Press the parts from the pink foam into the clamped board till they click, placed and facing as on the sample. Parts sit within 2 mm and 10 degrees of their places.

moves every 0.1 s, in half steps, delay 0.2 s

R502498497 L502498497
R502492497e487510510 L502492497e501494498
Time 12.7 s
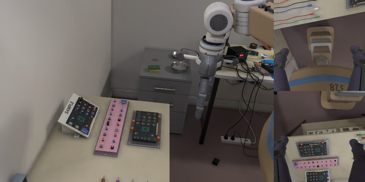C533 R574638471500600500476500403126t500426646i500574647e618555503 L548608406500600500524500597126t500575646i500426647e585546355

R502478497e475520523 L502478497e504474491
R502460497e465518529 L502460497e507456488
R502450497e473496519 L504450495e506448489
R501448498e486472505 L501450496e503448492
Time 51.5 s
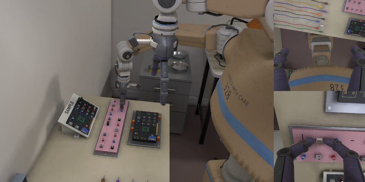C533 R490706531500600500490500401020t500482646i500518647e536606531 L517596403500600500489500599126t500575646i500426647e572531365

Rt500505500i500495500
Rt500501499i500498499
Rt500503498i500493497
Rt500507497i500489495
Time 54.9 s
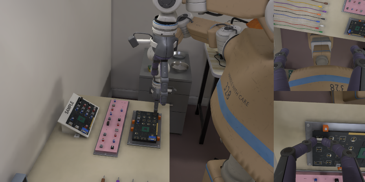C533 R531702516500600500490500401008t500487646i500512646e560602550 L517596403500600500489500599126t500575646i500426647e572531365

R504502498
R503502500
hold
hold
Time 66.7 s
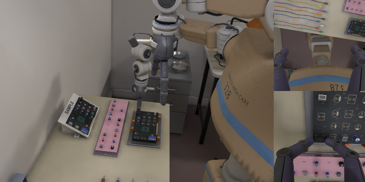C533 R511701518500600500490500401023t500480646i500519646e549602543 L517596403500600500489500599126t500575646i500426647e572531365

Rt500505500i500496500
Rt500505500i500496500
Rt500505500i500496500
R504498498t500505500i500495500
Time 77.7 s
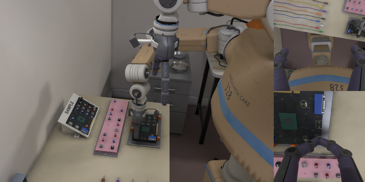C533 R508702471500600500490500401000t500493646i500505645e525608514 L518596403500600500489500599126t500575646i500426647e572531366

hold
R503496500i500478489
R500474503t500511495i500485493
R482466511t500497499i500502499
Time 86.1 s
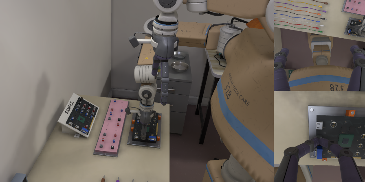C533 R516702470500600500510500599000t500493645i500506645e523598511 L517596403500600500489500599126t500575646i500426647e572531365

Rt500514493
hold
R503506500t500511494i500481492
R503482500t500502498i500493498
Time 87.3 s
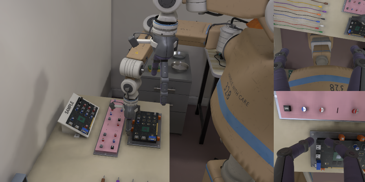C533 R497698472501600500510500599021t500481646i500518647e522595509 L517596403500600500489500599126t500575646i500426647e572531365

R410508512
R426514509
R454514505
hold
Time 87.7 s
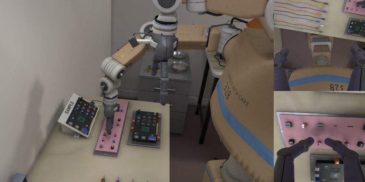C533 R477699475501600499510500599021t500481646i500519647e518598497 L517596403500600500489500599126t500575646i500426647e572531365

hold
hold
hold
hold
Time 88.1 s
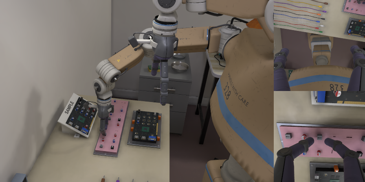C533 R472701475500600500510500599021t500481646i500519647e518602490 L517596403500600500489500599126t500575646i500426647e572531365

R504510498
R504520498
R504520498
R504514498t500505500i500495500
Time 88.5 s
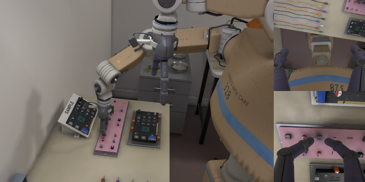C533 R472703475500600500510500599021t500481646i500519647e518602490 L517596403500600500489500599126t500575646i500426647e572531365

hold
Rt500506500i500495500
Rt500505500i500495500
Rt500505500i500495500
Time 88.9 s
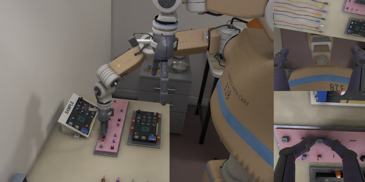C533 R472706475500600500510500599014t500485646i500515647e518605488 L517596403500600500489500599126t500575646i500426647e572531365

Rt500501500i500499500
Rt500504498i500494497
Rt500507496i500489495
R504494501t500510496i500486494
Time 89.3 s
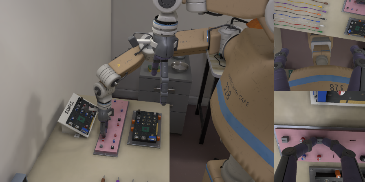C533 R472706475500600500510500599009t500488647i500513647e518605488 L517596403500600500489500599126t500575646i500426647e572531366

R504476501t500509496
R507458500
R526456512
R549466527
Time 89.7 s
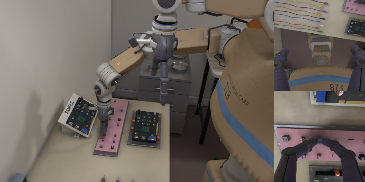C533 R472703475500600500510500599007t500489646i500512646e518604489 L517596403500600500489500599126t500575646i500426647e572531366

R578478546
R599490558
R612496564
R611496562
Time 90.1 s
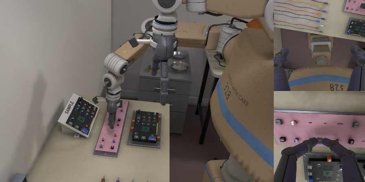C533 R483698483499600500511500599007t500489646i500512646e520596504 L517596403500600500489500599126t500575646i500426647e572531365

R611498562
R607500561
R590502550e559512567
R568502536e551518551
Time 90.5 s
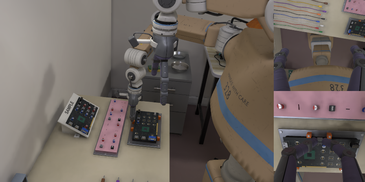C533 R506698496499600500511500599007t500489646i500512646e531594527 L517596403500600500489500599126t500575646i500426647e572531365

R536508519e524520521
R514516505
R501514498
R501508498
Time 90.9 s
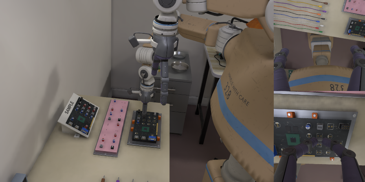C533 R517699503500600500510500599007t500489646i500512646e542596538 L517596403500600500489500599126t500575646i500426647e572531365

R504504498
R504502498
hold
hold
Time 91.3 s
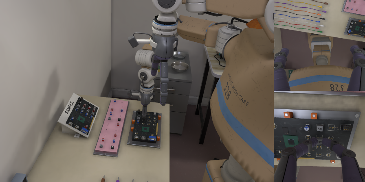C533 R517702503500600500510500599007t500489646i500512646e541598538 L517596403500600500489500599126t500575646i500426647e572531365

hold
R500498497
R498498499
R500498497
R501498498
R502502497
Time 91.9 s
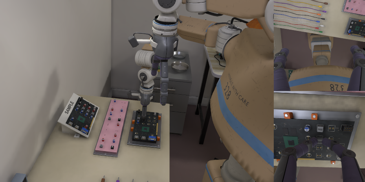C533 R517702503500600500510500599007t500489646i500512646e541598537 L517596403500600500489500599126t500575646i500426647e572531365

R501504498
hold
R501498498
hold
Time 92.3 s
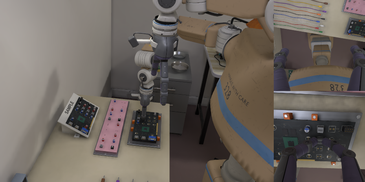C533 R517703503500600500510500599007t500489646i500512646e541599537 L517596403500600500489500599126t500575646i500426647e572531365

hold
Rt500504498i500493497
Rt500499500i500499500
Rt500498500i500502500
Rt500497500i500503500
hold
Ri500502500
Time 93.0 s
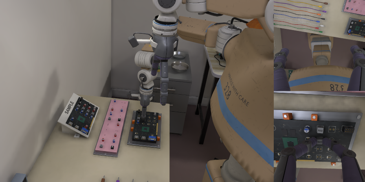C533 R517703503500600500510500599009t500487646i500513647e541599537 L517596403500600500489500599126t500575646i500426647e572531365

Rt500498500i500501500
hold
R504490498
R503480500
R503476500t500504500i500495500
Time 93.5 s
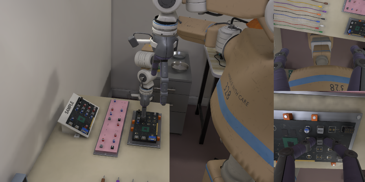C533 R516703503500600500510500599015t500484646i500516646e541599537 L517596403500600500489500599126t500575646i500426647e572531365

R504484498
R506492499t500504500i500495500
Rt500504500i500495500
Rt500504500i500495500
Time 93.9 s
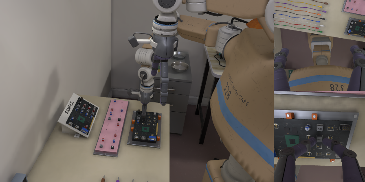C533 R517700503500600500510500599010t500486646i500513647e542597538 L517596403500600500489500599126t500575646i500426647e572531365

R502500497t500504500i500495500
R502504497t500504500i500495500
R503510500t500504500
R503514500t500504498i500493497
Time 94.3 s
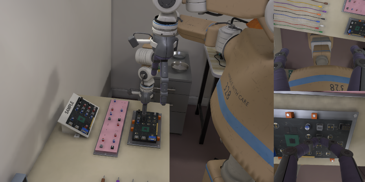C533 R517700503500600500510500599000t500491646i500508647e542597538 L517596403500600500489500599126t500575646i500426647e572531365

R504518498t500505498i500493497
R502520497i500491497
Rt500511495i500483493
Rt500516492i500477489
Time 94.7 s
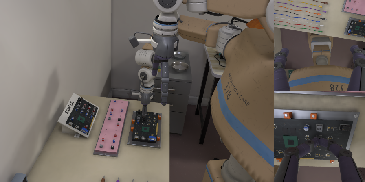C533 R517702503500600500510500599000t500493646i500506645e541598538 L517596403500600500489500599126t500575646i500426647e572531365

Rt500515492
hold
R502504497t500512494i500480491
R502484497t500502498i500493497
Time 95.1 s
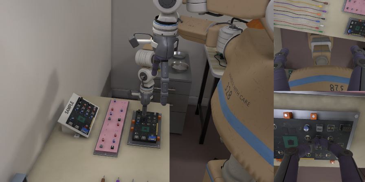C533 R517702503500600500510500599000t500494645i500505644e541598538 L517596403500600500489500599126t500575646i500426647e571531366

R492472497t500491500i500508501
R475472496t500488501i500513502
R451480495t500490501i500513502
R427490497
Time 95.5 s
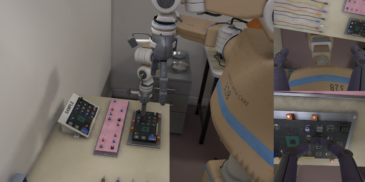C533 R515699503500600500510500599002t500489645i500507645e541597538 L517596403500600500489500599126t500575646i500426647e571531366

R412498496
R407504497
R417508497
R435514496
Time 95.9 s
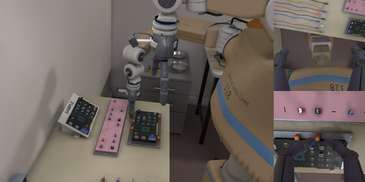C533 R500698503501600500510500599020t500481646i500518647e535596532 L517596403500600500489500599126t500575646i500426647e572531365

R461514498
hold
R498498499
hold
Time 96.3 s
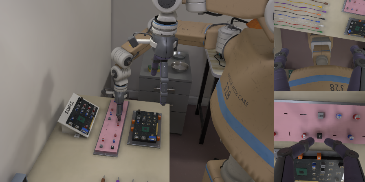C533 R488701502501600500510500599020t500481646i500518647e528599522 L517596403500600500489500599126t500575646i500426647e572531365

hold
R501510498
R501522498
R504522498
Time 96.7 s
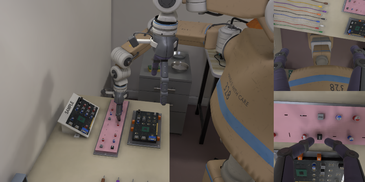C533 R487701502500600500510500599021t500481646i500518647e528599521 L517596403500600500489500599126t500575646i500426647e572531365

R504512498t500505500i500495500
hold
R503498500i500495500
Rt500505500i500495500
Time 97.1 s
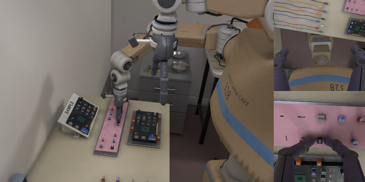C533 R487706502500600500510500599016t500484646i500517647e527602520 L517596403500600500489500599126t500575646i500426647e572531365

Ri500495500
Rt500501500i500499500
Rt500503498i500494497
Rt500506497i500489495
R503494500t500509496i500486494
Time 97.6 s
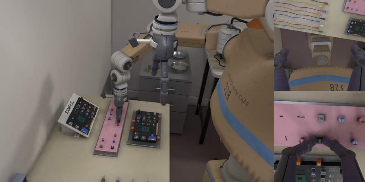C533 R487706503500600500510500599009t500487646i500513647e527602520 L517596403500600500489500599126t500575646i500426647e572531365

R503476500
R506458499500504500500
R520456503500522500500
R539464512500546500500
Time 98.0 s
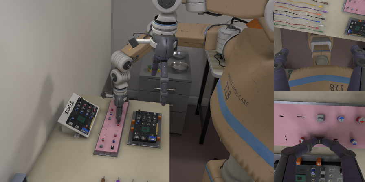C533 R487704503500600500510500599007t500488646i500512646e528602521 L517596403500600500489500599126t500575646i500426647e572531365

R562480521500574500500e539488552
R579490528500596500500e550496560
R587496531501606498500
R590498530501610498500
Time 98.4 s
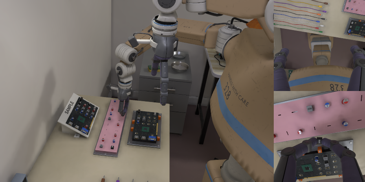C533 R494698505500600500540500592007t500488646i500512646e533598529 L517596403500600500489500599126t500575646i500426647e572531365

R587498531500610500500
R585498530498606499500
R572500524498590499500
R552502517500566500500
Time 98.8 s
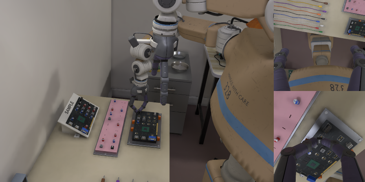C533 R512698512499600500592500539007t500488646i500512646e546599542 L517596403500600500489500599126t500575646i500426647e572531365

R527510508501536498500
R512516501
R501514498
R501508498
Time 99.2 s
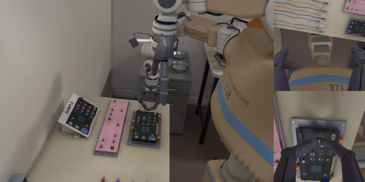C533 R523699516500600500600500490007t500488646i500512646e555600547 L517596403500600500489500599126t500575646i500426647e572531365

R503504500
hold
hold
R502498497
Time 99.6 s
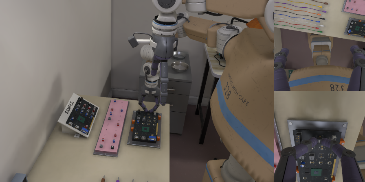C533 R523702516501600500599500490007t500488646i500512646e554601547 L517596403500600500489500599126t500575646i500426647e572531365

hold
hold
R501496498
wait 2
R501498498
R503500500
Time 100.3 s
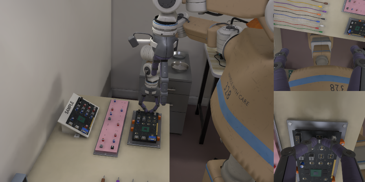C533 R523702516500600500599500490007t500488646i500512646e554601547 L517596403500600500489500599126t500575646i500426647e572531365

R503502500
R503502500
hold
R502498497
hold
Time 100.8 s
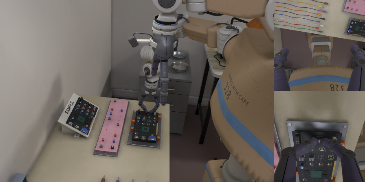C533 R523703517500600500599500490007t500488646i500512646e554601547 L517596403500600500489500599126t500575646i500426647e572531365

hold
Rt500507498i500491497
Rt500502499i500497499
Rt500499500i500501500
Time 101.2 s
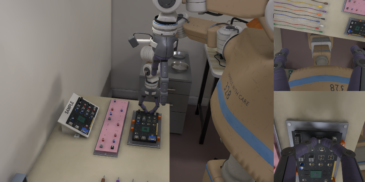C533 R523703516500600500599500490007t500488646i500512646e554601546 L517596403500600500489500599126t500575646i500426647e572531365

Rt500497500i500503500
Rt500497500
hold
hold
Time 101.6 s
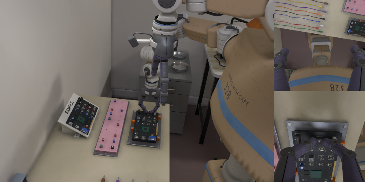C533 R523703516500600500600500490012t500486646i500514646e554601546 L517596403500600500489500599126t500575646i500426647e572531365

Rt500499500i500501500
Rt500499500
R503486500i500501500
R503476500t500505500i500495500
R501478498t500505500i500495500
Rt500505500
Rt500505500i500495500
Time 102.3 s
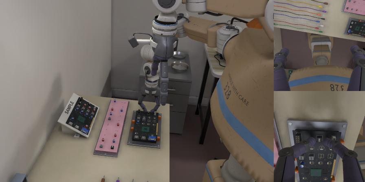C533 R523701516500600500600500490014t500484646i500515646e555601547 L517596403500600500489500599126t500575646i500426647e572531365

Rt500505500i500495500
R504498498t500505500i500495500
R504500498t500504500i500495500
R504506498t500504498i500494497
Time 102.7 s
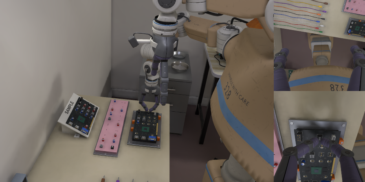C533 R523700516500600500600500490001t500491646i500509647e555600547 L517596403500600500489500599126t500575646i500426647e572531365

R501512498t500510495i500485492
R501516498t500505498i500493497
R501516498t500509496i500486494
R501516498t500514493i500477489
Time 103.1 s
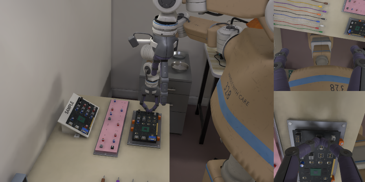C533 R523701516501600500600499490000t500494646i500507647e554601547 L517596403500600500489500599126t500575646i500426647e572531365

Rt500516492i500475487
hold
hold
R501496498t500515493
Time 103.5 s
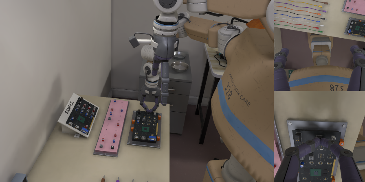C533 R523702516500600500599500490000t500495645i500508646e554601547 L517596403500600500489500599126t500575646i500426647e571531366

R497478498t500510495i500482492
R478470493t500496499i500499498
R452470484t500486501i500510500e468484483
R424484475t500487501i500512501
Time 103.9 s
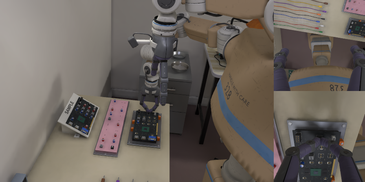C533 R523702516501600500600499490000t500495646i500507647e554601547 L517596403500600500489500599126t500575646i500426647e571531366

R402492471
R389496468i500505500
R387498470i500502500
R386500469
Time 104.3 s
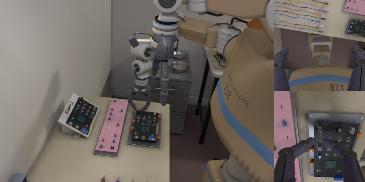C533 R508698512501600500600499490018t500482646i500516647e544599540 L517596403500600500489500599126t500575646i500426647e572531365

R393504469
R411512472500500503500
R434516481
R466510492
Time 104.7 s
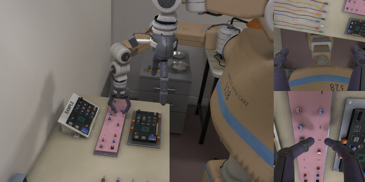C533 R485699506501600500599499490020t500481646i500518647e528602522 L517596403500600500489500599126t500575646i500426647e572531365

R490502497
hold
hold
hold
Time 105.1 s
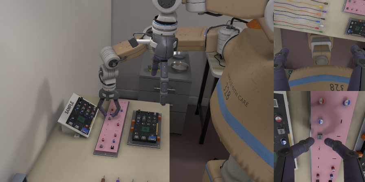C533 R475701504501600500599499490020t500481646i500518647e523605509 L517596403500600500489500599126t500575646i500426647e572531365

hold
R506496499
hold
hold
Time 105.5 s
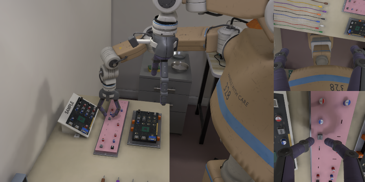C533 R475701504500600500600500490020t500481646i500518647e523605509 L517596403500600500489500599126t500575646i500426647e572531365

hold
R505508496
R505520496
R504520498
R504512498t500505500i500495500
